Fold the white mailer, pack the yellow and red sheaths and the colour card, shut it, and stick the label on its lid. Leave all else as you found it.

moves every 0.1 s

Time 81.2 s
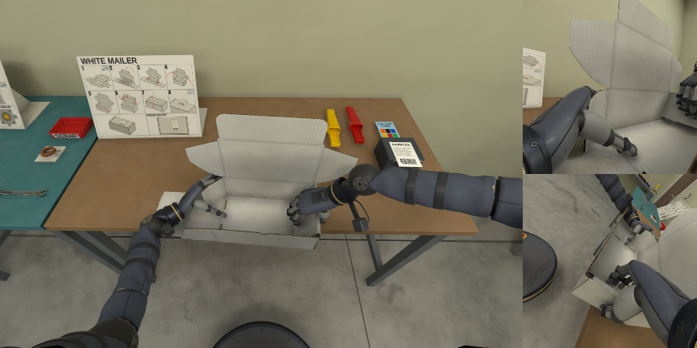C551 R536656330505600500401505509039t513521623i521571624m504579624r488580622l472582609e616573290 L472657355588542521488564424096t531513622i522392623m504394625r488393622l472395602e433629256 E500552

R496515499499499497500t506532490i500487497m500491499r500493500l500493500 Lt464507493
R495514499499499497500t504530491i500489498m500492499r500492500l500492500
R495511500499500497500t504528491i500491498m500494499r500493500l500493500
R497510501 Lt466507493
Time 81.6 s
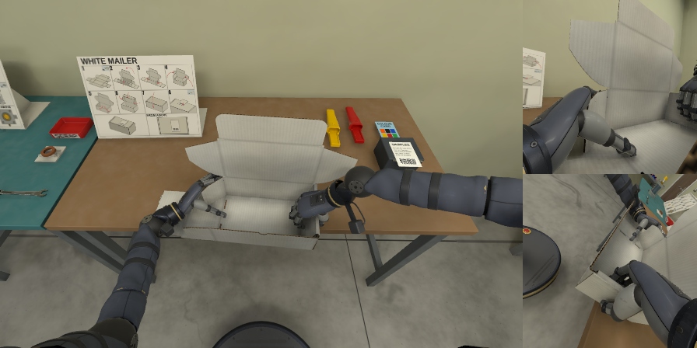C551 R537659330510600499401510509025t515527623i521564623m504570623r488572622l472574609e614573292 L472657356588542521488564424096t530513623i521392623m504394625r488393622l472395602e433629257 E500552

R498510500500499499500 Lt467507493
R499510500500499500500
R499510500
R500510500499499502500 Li503498499
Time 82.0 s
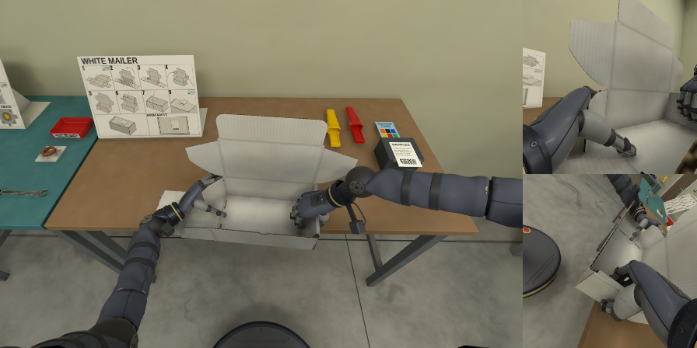C551 R537659330509600500401509509024t515527623i521564623m504568623r488570622l472572609e615573291 L472657356588542521488564424096t530513623i521392623m504394625r488393622l472395602e433629257 E500552

R501509500500499505500
R501508500500500506500 Lt467508493
R502507500500500507500 Lt468508494i503498499
R502507500500499507500
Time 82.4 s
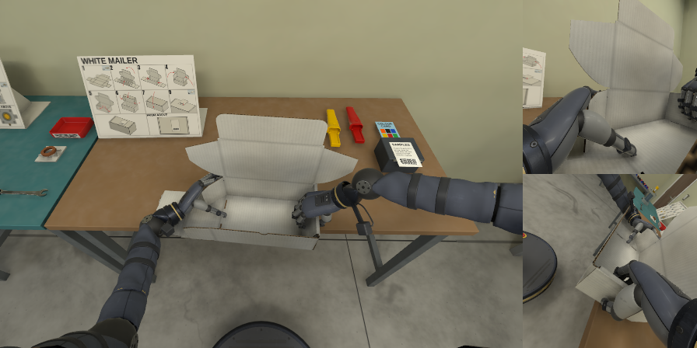C551 R538658329500600500400500509022t515530622i521567624m504569623r488570622l472572609e618575287 L472657356588542521488564424096t530513622i521392623m504394625r488393622l472395602e433629257 E500552

R502506500500499506500 Lt469508494
R502505500500500506500t503522492i499485496 Lt470508494
R503504500500500506500t503524491i499481494m500494499r500495500l500496500
R503504501501500504500t503523492i499480494 Lt469508494
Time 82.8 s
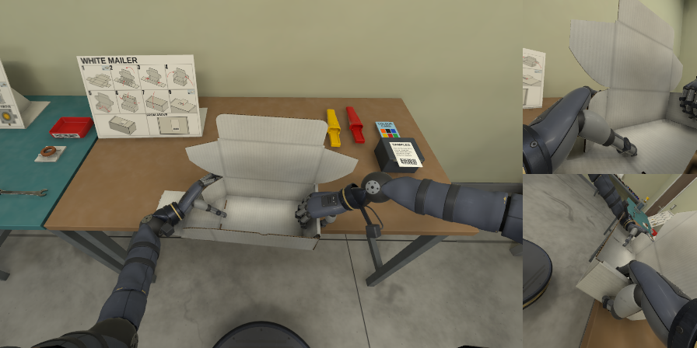C551 R540658329491600501401491509018t515535621i521568624m504569623r488569622l472571609e620577283 L472657356588542521487564424096t531513622i522392623m504394625r488393622l472395602e433628256 E500552

R502504501i499479494m500493499l501495500
R502504501500499500500t503521492i499480494m500494499r500495498 Lt468508494
R501504501499499499500t503521492m500494499r500495498l500497500
R500504501499500498500i500481494l500497500
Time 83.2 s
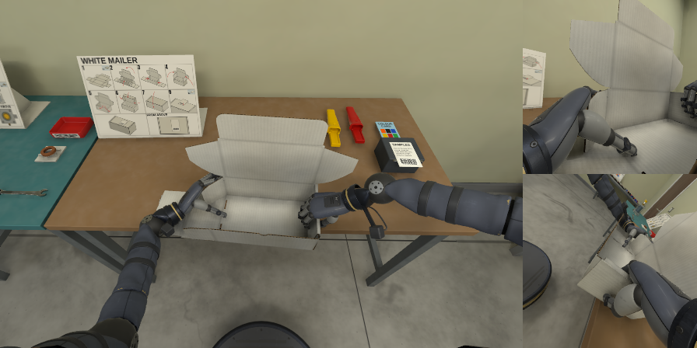C551 R541658329490600501401490508008t515539621i520562624m504563623r488563621l473566609e620577282 L472657356588542521488564424096t531513622i522392623m504394625r488393622l472395602e433628256 E500552

R500504501500500497500
Rt504520492i500484495m500497500l500497500
Ri500483493r500499500l500497500
R499504501t503521491l500497500 Li501498499
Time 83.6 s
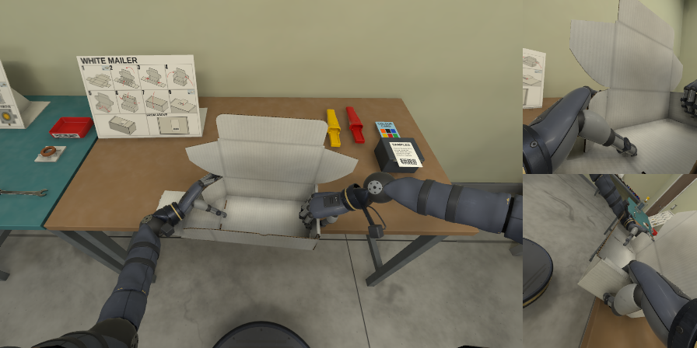C551 R541658329492600501401492509004t515540621i521559624m504560623r488561620l472562609e620577283 L472657356588542521488564424096t531513622i522392623m504394625r488393622l472395602e433628256 E500552

Rt503522490i499482492m500496499l500497500
Rt503523490r500499500
R499506500500500498500
R499509501499500494500l501498500e495496509
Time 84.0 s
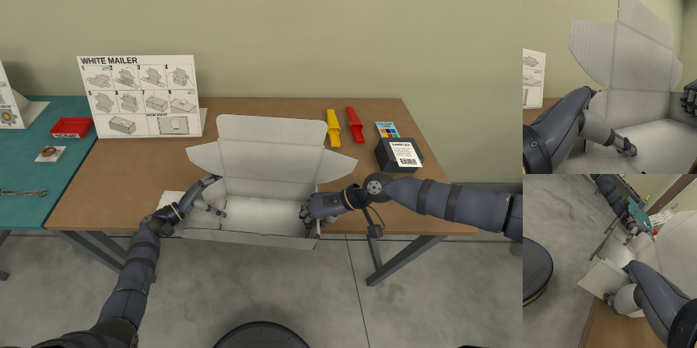C551 R541658329494600501401494509003t515541622i521559624m504560623r488560620l472560609e620576283 L472657356588542521487564424096t531513623i521392623m504394625r488393622l472395602e433629257 E500552

R499511502499499492500e493496512 Lt467508494
R499512502499499492500e493497511
R500513502499500492500t503525488i499484494r500499500
R500515502499500492500
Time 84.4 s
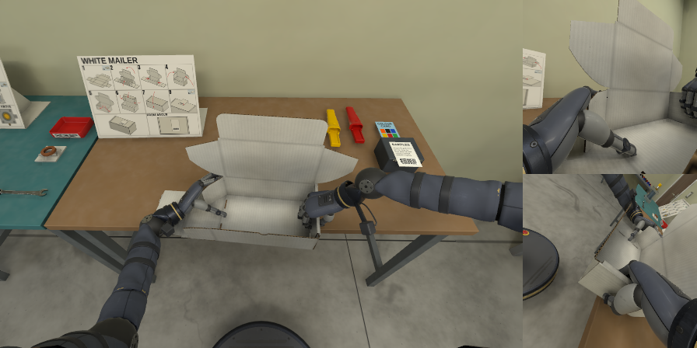C551 R541659330506600500401506509003t516540622i521558624m504559623r488560620l473559609e618573289 L472657356588542521488564424096t530513623i521392623m504394625r488393622l472395602e434629257 E500552

R501517502499500494500
R502520502499500498500 Li503498499
R503522501499500501500
R504521501500499502500 Lt467508494
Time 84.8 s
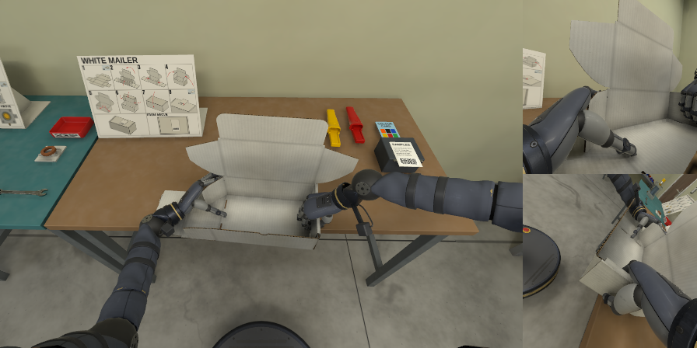C551 R541661330506600500401506509004t516540622i520558624m504559623r488560620l473558609e617574290 L473657356588542521488564424096t530513623i521392623m504394625r488393622l472395602e434629257 E500552

R505519501500499502500
hold
Lt465507493
Lt463507492i503499499
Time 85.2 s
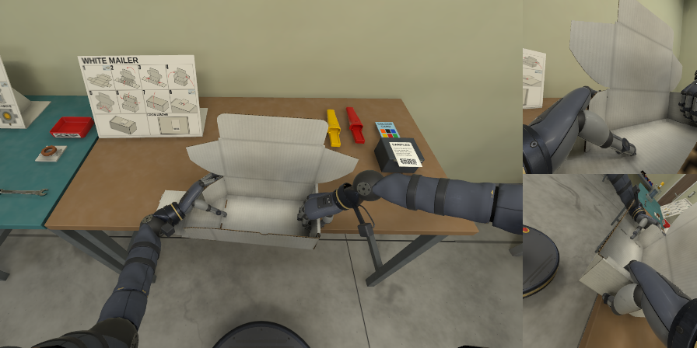C551 R541661330505600501400505508003t516540622i520558624m504559623r488560620l473558609e617575289 L473657356588542521488564424096t530512623i521392623m504394625r488393622l472395602e434629258 E500552

R504518500
Lt460506491
Lt460506491
Rt502519492i500488496m500499500 Lt460506491i504499499
Rt501515494i500490497m500500501 Li504499499
Rt501512496i500492498m500501501r500500501 Lt461506491i504500499
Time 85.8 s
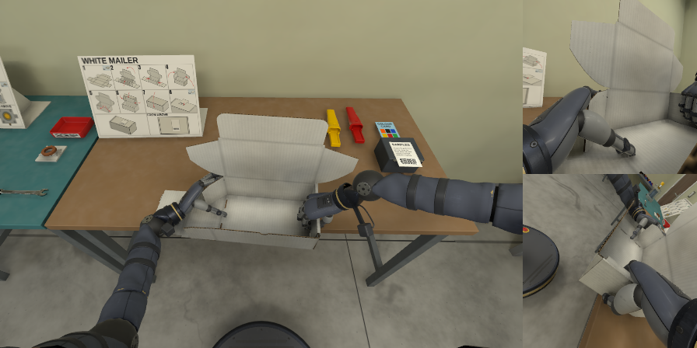C551 R541661331505600501400505508004t516540622i521558624m504559623r488560620l473558609e617575289 L473657356589541521488564424096t529513623i521392623m504394625r488393622l472395602e434629257 E500552

Rt500510497i500493498m500501501r500501501 Lt462506491
Rt500508497i500494498m500501500
Rt500507497m500502500r500499500
Rt500507498i499495499r500499500
Rt499506498i499496499l500501500 Lt465507493
Lt463507492i504500500
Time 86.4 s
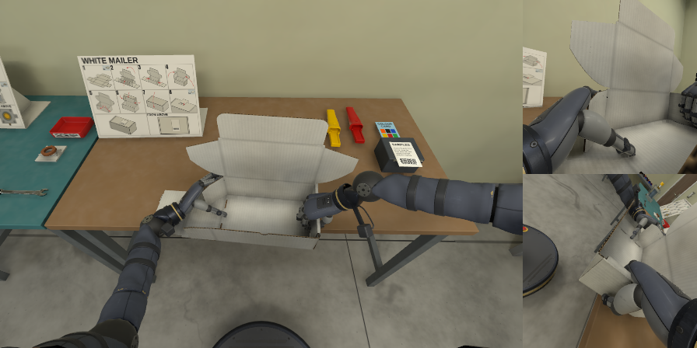C551 R541662331505600502400505508007t517538623i521558625m504562624r488559621l473558609e617575289 L473657356589541521489564424096t529513623i521392623m504394625r488393622l472395602e434629257 E500552

Lt466507493
Rt499506499 Lt467508493
Rt499505499
hold
Rt500503499i500498499
Rt500500499i500501500
Rt500499500i500502500m500502500r500502500l500502500
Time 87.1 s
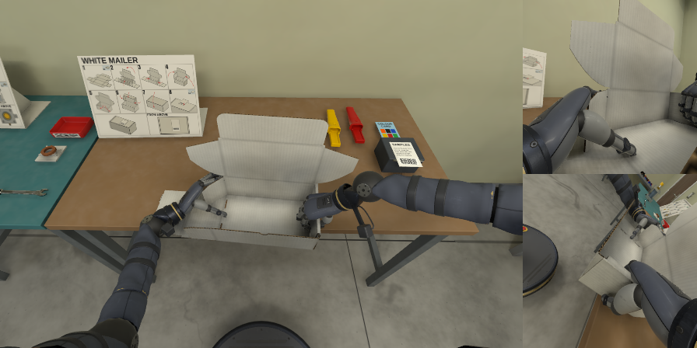C551 R541662331505600503400505508009t517537623i521559625m504562624r488559621l473559609e617575289 L473657356588542521488564424096t530513623i522392623m504394625r488393622l472395602e434629257 E500552

R505517499t500497500i500503500m500503500r500503500l500503500
Rt500497500i500503500m500504500r500504500l500504500
Rt500497500m500501500l500503500 Li503500500
Rt500496500i500504500r500504500l500507500
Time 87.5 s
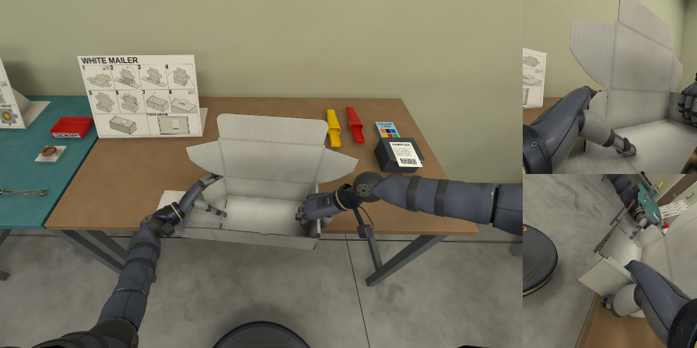C551 R541662331505600503400504508015t516534623i521563625m504565624r488563621l472563609e617575289 L473657356588542521488564424096t530513623i521392623m504394625r488393622l472395602e434629257 E500552

Rt499495501m500500501
Rt499495501m500501501r500503500
Ri500502501
Li503500500
Rt499499500
hold
R504513499 Lt467508493
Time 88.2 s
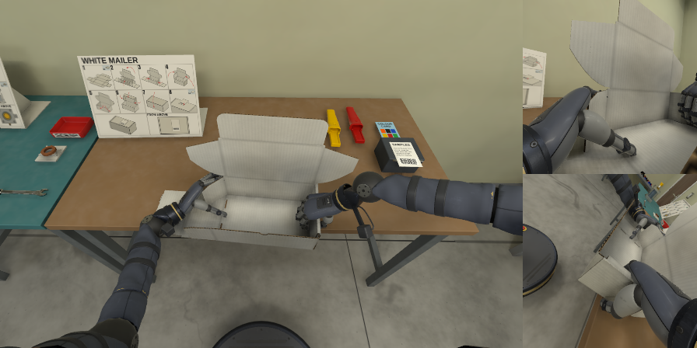C551 R541662331505600503400504508023t515528624i521567626m504566625r488567621l472569609e617575289 L473657356588542521488564424096t530513623i521393624m504394625r488393622l472395602e434629257 E500552

R503507500496501499500t500499500 Li503501500
R500501501
R498495503497501500500
R497494504498501501500
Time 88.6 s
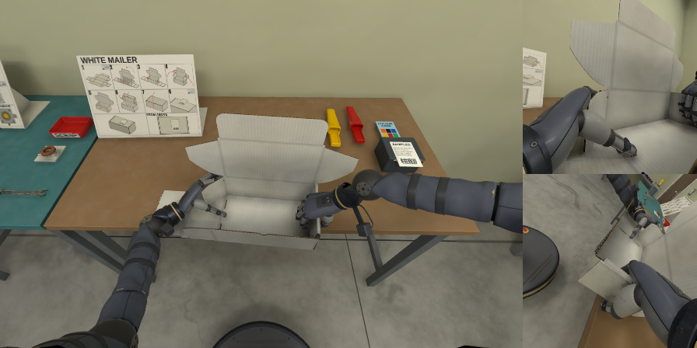C551 R540660330506600500401506510024t515527624i521567626m504566625r488567621l472569609e617574289 L472657356588542521488564424096t531514622i522393624m504394625r488393622l472395602e433629256 E500552

R498497502 Li502500499
Lt467507494
Li501499499
Li501499499
Li501499499
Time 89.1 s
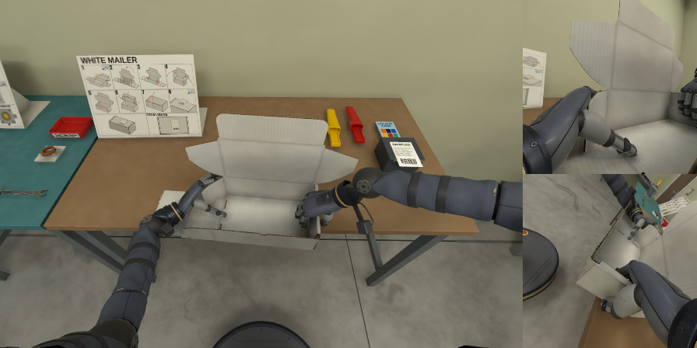C551 R540659330505600499401505510024t515527624i521567626m504566625r488567621l472569609e617574288 L472657356588542521488564424096t531514622i522393624m504394625r488393622l472395602e434629256 E500552

hold
R500503503
Li501498499
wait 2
Rt500504501i500494500m500496501r500496500l500495500 Lt466507494
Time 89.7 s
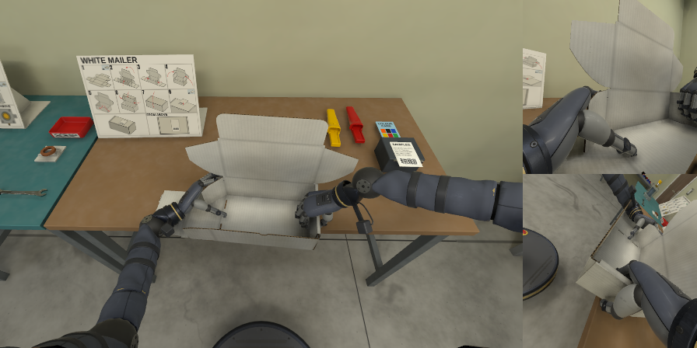C551 R540659330505600499401505510024t515527624i521567626m504566625r488567621l472569609e617574289 L472657356588542521488564424096t531513622i521393624m504394625r488393622l472395602e434629256 E500552

R500503502
Rt500505500i500493499m500495500r500496500l500495500
R501503502500500501500t500506500i500493500m500494500r500496500l500494500 Li501498498
R501503502t500506500i500494500m500494500r500496500l500495500 Lt466507493
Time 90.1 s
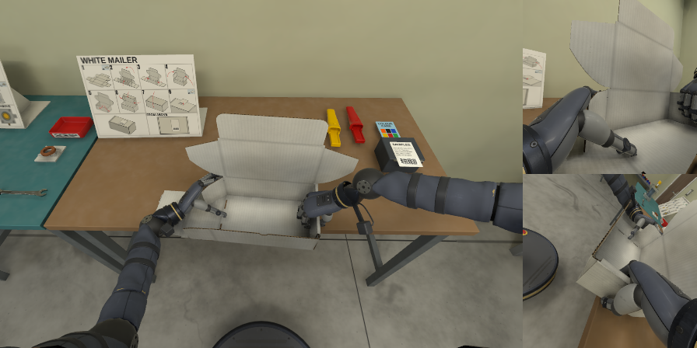C551 R540660330504600500401504510010t515533625i521559626m504559626r488561621l472562609e617574288 L472657355588542521488564424096t531513622i521393624m504394625r488393622l472395602e434629256 E500552

R501503502t500505500i500495500m500495500r500496500l500494500 Lt465507493
R501503502t500506499i500500499r500496500l500494500 Li502497498
R501504502500501501500t500506498i500495498m500498499r500491500l500493500 Lt464507493
Rt501513495i500491497m500496498 Lt465507493
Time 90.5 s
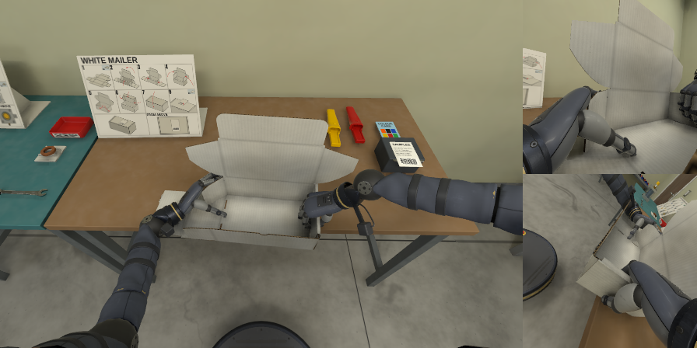C551 R540660330503600500401503511006t515536625i521557625m504557626r487556622l471555610e617575288 L473657356588542521488564424096t530513623i521392623m504394625r488393622l472395602e434629256 E500552

Rt502521492i499487496m501494497r500498499l501498499
Rt503523491r501495498l502497499
Lt466508493i502498499
R502503503499500499500m500495498r501497499l501498499
R502503507499498499500t502522491i500488495r501496498
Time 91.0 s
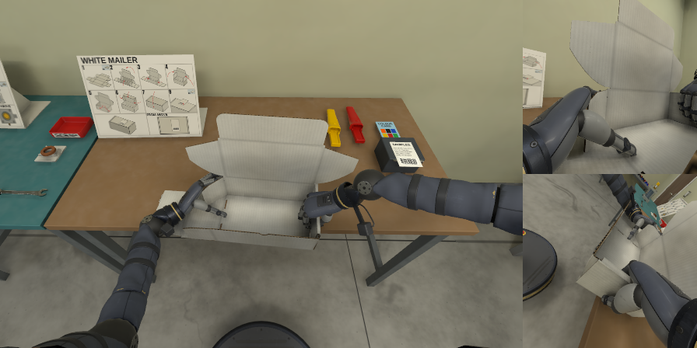C551 R540660330503600500401503510004t515536624i520555626m505556625r487555622l472555610e617575288 L473657356588542521488564424096t530513623i521392623m504394625r488393622l472395602e434629256 E500552

R503503512499496500500
R503503516500496500500 Lt467508493
R503504516500496500500e493501507
R503506514500497500500 Li503499499
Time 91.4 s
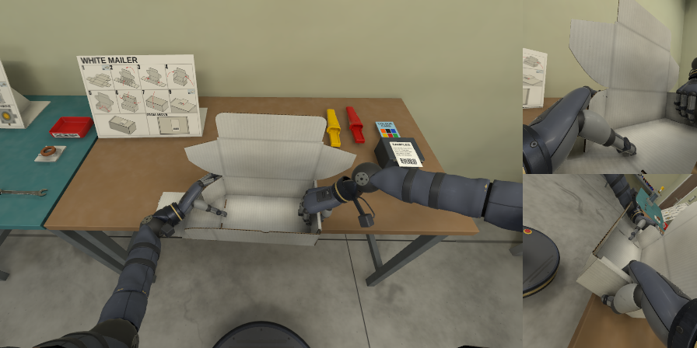C551 R541661334503600499400503503004t516537624i522555626m504556625r488555622l473554609e615576290 L472657356588541522489564424096t530512623i520391623m504394625r488393622l472395602e434629256 E500552

R503510512500498499500r500498499l499500500 Li504500500
R504514509500499498500 Lt468510493
R505517507 Lt469510493i505501500
R505517506 Li506502500
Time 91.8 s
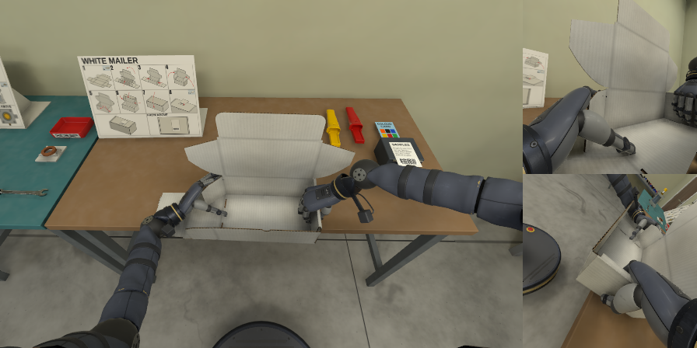C551 R541661337504600500400504500003t518537624i522556626m504556625r488555621l472554609e614577292 L472657356589541523490565424096t529511623i519390622m504394625r488393622l472395602e435629257 E500552

Li506503501
Lt470511493
R505516505 Li506503501
L503511500i507504501
L502502500
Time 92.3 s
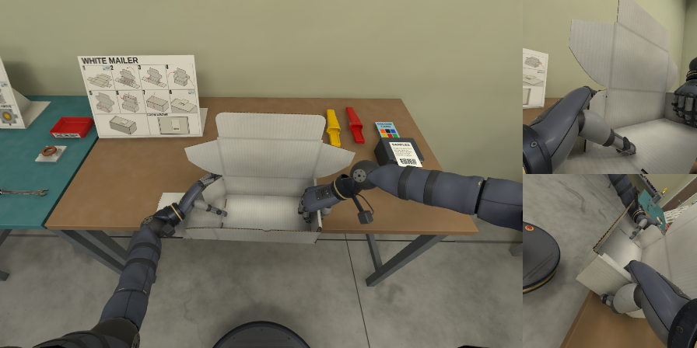C551 R541662337504600501400504500003t519537624i522556626m504556625r488555621l472554609e614577292 L473657357588541523490565424096t529511623i520391623m504394625r488393622l472395602e435629257 E500552

L498491500502502504500i507504501e488500491
L487479500493500504500e469497485
R505515504498501499500 L474474498482499503500t485507494e453492482
L463476487474501503500t502499501i503496498e438482483
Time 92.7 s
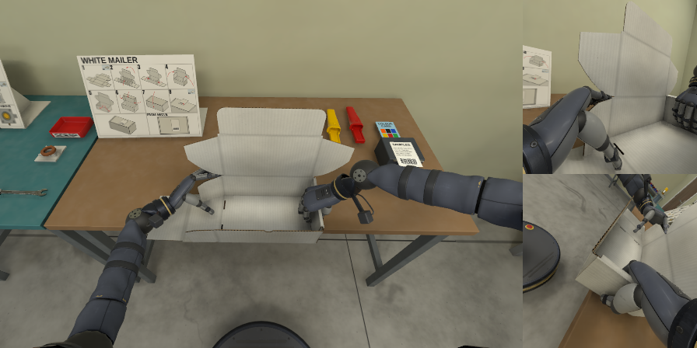C551 R542662337505600502400505500004t518537624i522555625m504556625r488556621l472555609e614576292 L466648355587547517488553416096t500521617i525399626m504394625r488393622l472395602e422627251 E500552

L458482475470506504500t512493505i503493497e432472486
L461489464472512505500t514492506i500492497
L466496456475517506500t510494504i495495498
L469499453476519505500i494497499
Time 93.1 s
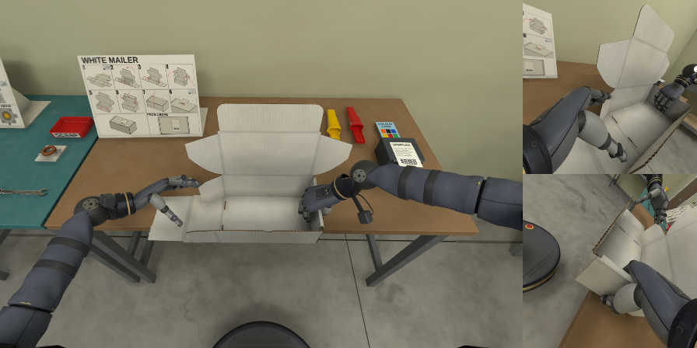C551 R542662337505600502400505500004t518537624i522555625m504556625r488556621l472555609e614576292 L449643337582554482471513405096t513514622i525396625m504393625r488393622l472395602e396614246 E500552

L470499452477520505500
L469499452477520505500
L469499452476520505500
L469499452476520504500
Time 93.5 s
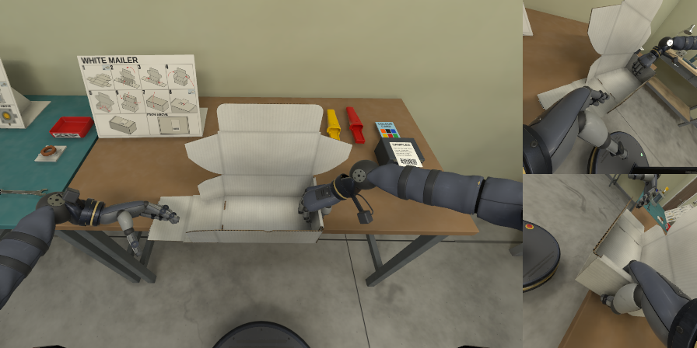C551 R542662337505600502400505500004t518537624i522555625m504556625r488556621l472555609e614576292 L434641313566547442445478419096t515512623i521394624m504394625r488393622l472395602e382602245 E500552

L472499456478518504500
L483500474486512503500
hold
L500501503
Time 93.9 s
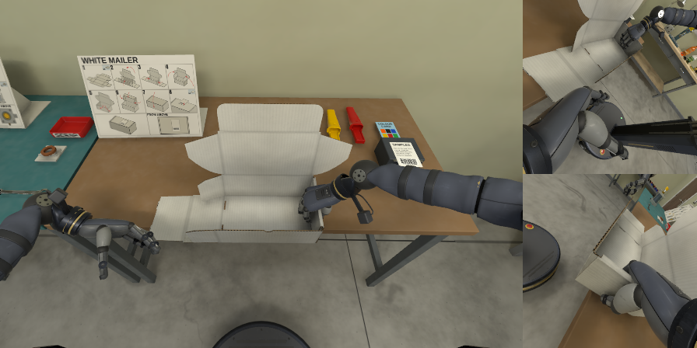C551 R542662337505600502400505500004t518537624i522555625m504556625r488556621l472555609e614576292 L425640299553536423434460436096t515512623i521394624m504394625r488393622l472395602e378597246 E500552

hold
hold
hold
L502502504
L503502505
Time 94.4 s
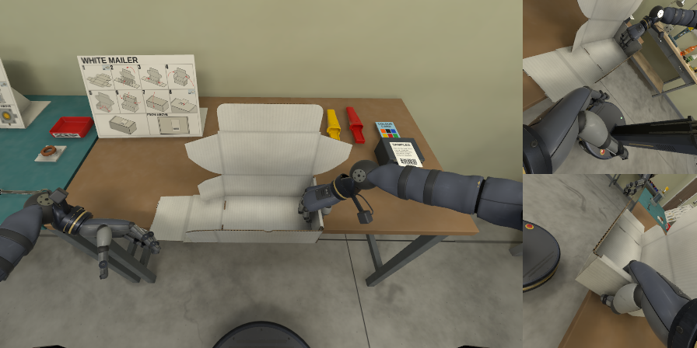C551 R542662337505600502400505500004t518537624i522555625m504556625r488556621l472555609e614576292 L426640299553536423433460437096t515512623i521394624m504394625r488393622l472395602e379597246 E500552

L503502505
hold
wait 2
Lt507496502i500497499m500499500
Lt535475501i501488494m500491499r499496499
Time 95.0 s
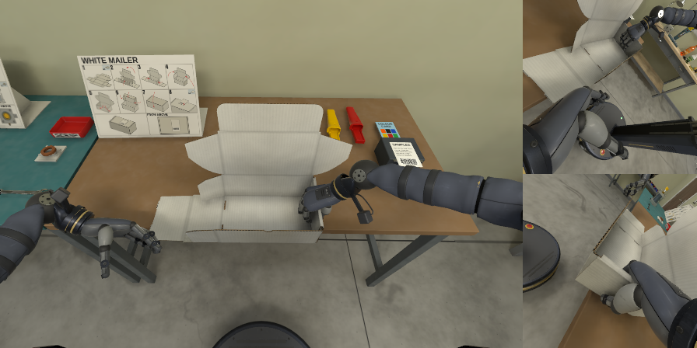C551 R542662337505600502400505500004t518537624i522555625m504556625r488556621l472555609e614576292 L426641300553535423433460437096t516512623i521393624m504394625r488393622l472395602e379597246 E500552

Lt557445488i504473483m500478495r498486494l497496497
Lt553419468i505468476m500461482r497475487l493489492
Lt516410453i504475480m501464479r496471481l490486488
Lt488433461i502487488r497481487l491486487
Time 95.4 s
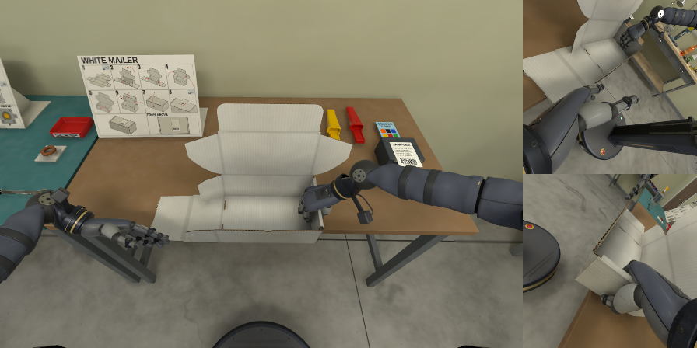C551 R542662337505600502400505500004t518537624i522555625m504556625r488556621l472555609e614576292 L426641300553536423433460437058t581434596i525365606m504357611r485370610l466387596e379597246 E500552

Li501494494m500490491r498490491
Lt487489495i501494493r499494494
Lt491495499m500498498r499494494l499497496
L511506492r500496497
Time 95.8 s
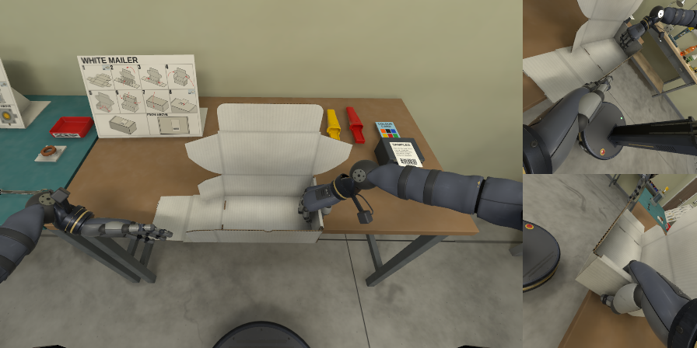C551 R542662337505600502400505500004t518537624i522555625m504556625r488556621l472555609e614576292 L426641300553536423433460437030t559398576i526359601m504347602r483357599l461380589e379597246 E500552

L527513475499498500500r500498498l500500499
L536517475t499499499
L536515490500498500500t501500499l499497496
L527511510l499496496
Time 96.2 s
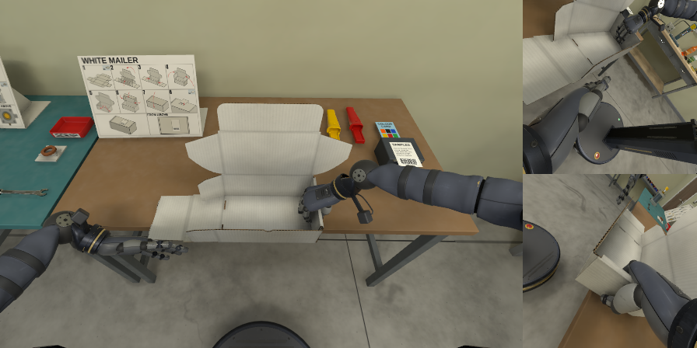C551 R542662337505600502400505500004t518537624i522555625m504556625r488556621l472555609e614576292 L439646291554535424435461435028t556396575i526359601m504347602r483355597l461382591e380600239 E500552

L516506526
L508502536t499500500l499497497
L505500538l499498497
L509498537l499498497
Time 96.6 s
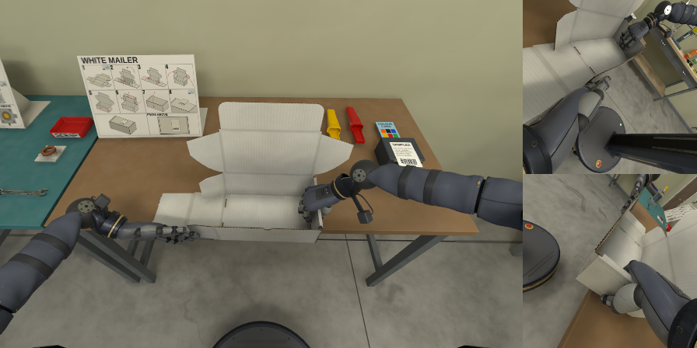C551 R542662337505600502400505501004t518537624i522556625m504556625r488555621l471554609e614576292 L444647303555535424435460435028t555396575i526359601m504347602r483355597l460378587e386605249 E500552

L516498534l499497496
L524499528l500498497
R503514499 L531499522
L535500514500504500500
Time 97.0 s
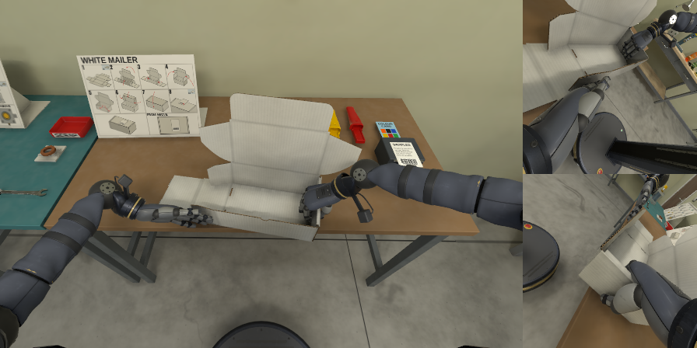C551 R542662338505600501400505502003t519537624i522556626m504554624r488553621l471554609e614576291 L453646314555535424435460435028t555396575i526359601m504348604r483355597l460378587e393609260 E500552

L537501505500509500500m501498497l499498497
L534502494500513500500m501497497
L529503483501516500500m501497496
L519503483501513500500m501499499
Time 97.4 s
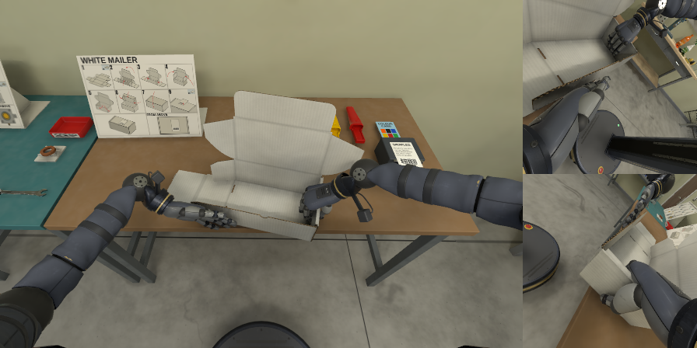C551 R542662338505600501400505502003t519537624i522556626m504553624r488553621l472554609e613576292 L467647310539535415424460449029t555396575i526359601m504345601r483355597l460379587e401613266 E500552

Lm500501501
L490498511500495500500l500497497
L473494529499484500500
L458495532499481500500l500497497
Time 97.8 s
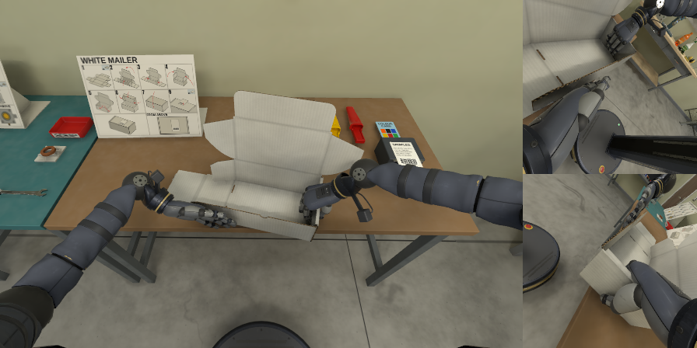C551 R542662338505600501400505502003t519537624i522556626m504553624r488553621l472554609e613576292 L464646314544535418427460444028t555396575i526359601m505347602r483355597l460377585e399612266 E500552

L447498523500485500500
L442500516500489500500
L442502514500492500500
L458502510500495500500e488488502
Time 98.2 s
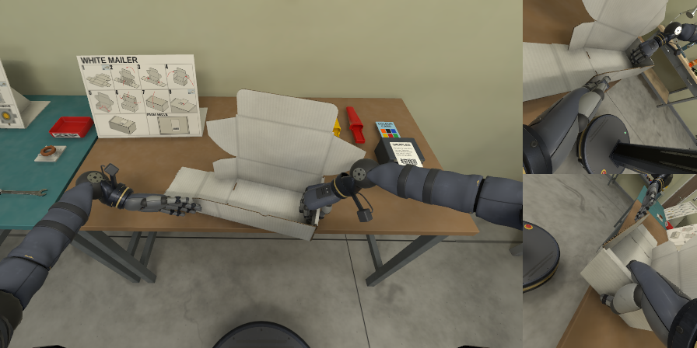C551 R542662338506600501400506502003t519537624i522556626m504553624r488553621l472554609e613576292 L443645321558535426438460432028t555396575i526359601m504347602r483355597l460377585e392606264 E500552

L482501505
hold
hold
hold
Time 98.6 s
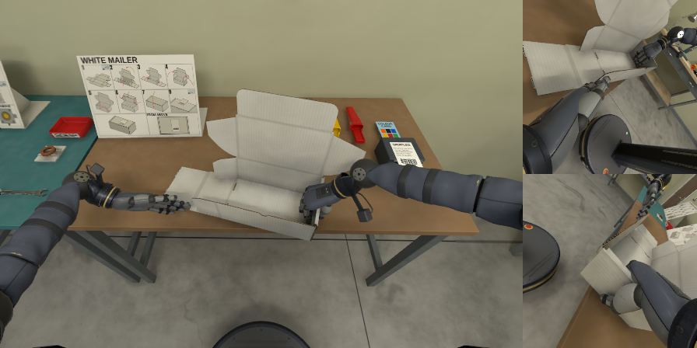C551 R542662338506600501400505502003t519537624i522556625m504553624r488553621l472554609e613576292 L435645323560535428440461430028t555396575i526359601m504347602r483355597l460377585e390604264 E500552

L501501502
hold
L500501501
hold
hold
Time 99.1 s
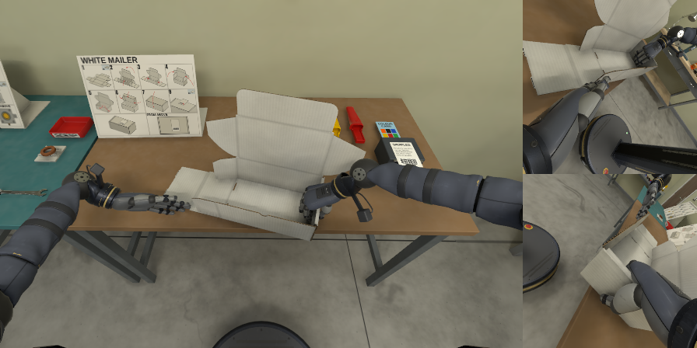C551 R542662338506600501400505502003t519536624i522556625m504553624r488553621l472554609e613576292 L435645323560535428440461430028t555396575i526359601m504347602r483355597l460377585e390604264 E500552

L500500505
L495495520499498505500
L491490537499496510500
L496491545498494511500
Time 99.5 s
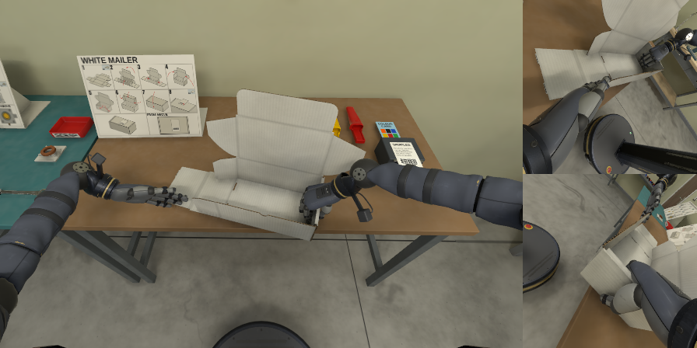C551 R542662338506600501400506502003t519536624i522556625m504553624r488553621l472554609e613576292 L433643331559539430445456429028t555396575i526359600m504347602r483355597l460376585e391602270 E500552

L505496545498492510500
L516502542499491509500
L523507538499490507500
L522512531499491505500
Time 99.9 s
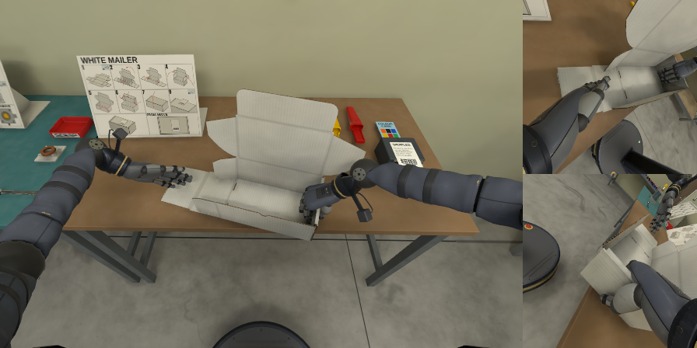C551 R542662338506600501400506502003t519537624i522556625m504553624r488553621l472554609e613576292 L437643347562545436459448425028t555396575i526359600m504347602r483355597l460376585e398600283 E500552

L517516524499494504500
L510518514500497503500
L504517506
L500511501
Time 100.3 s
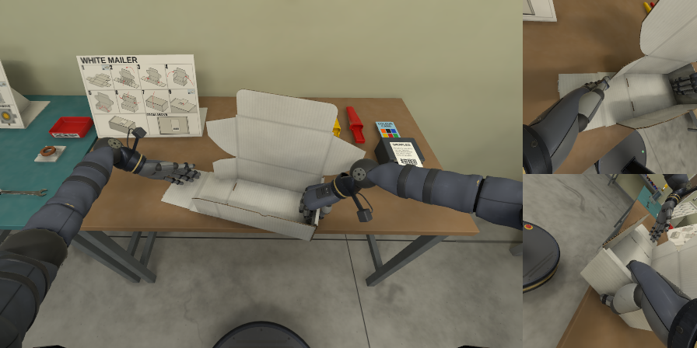C551 R542662338506600501400505502003t519537624i522556625m504553624r488553621l472554609e613576292 L443650355565548440468446422029t555396575i526359600m504347602r485355597l460376585e404600288 E500552

Lr497500500
L501505501
L501505501498500500500l499500500
L501504499r495499499l500501501
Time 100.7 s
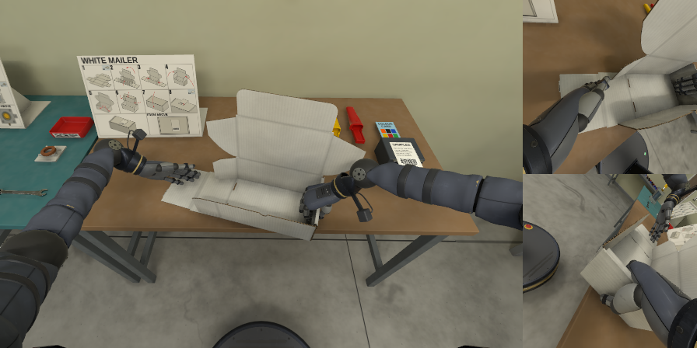C551 R542662338505600501400505502003t519537624i522556625m504553624r488553621l472554609e613576292 L443650356565549442468448421029t555396575i526359600m504347602r487356599l460376585e404601287 E500552

L498504491498499500500r494499499l499500500
L496504483r493499499
L494504478497499499500l499500499
L494504477497498499500r492501502l499501500
